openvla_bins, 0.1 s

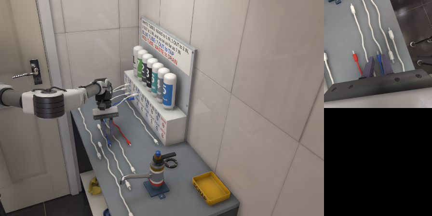R -250 118 1304, 11 99 10, -94 14 -31, 23. Base. Camera 856, 5 -85 -52

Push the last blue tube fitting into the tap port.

128 128 128 128 128 128 54 128 128 128
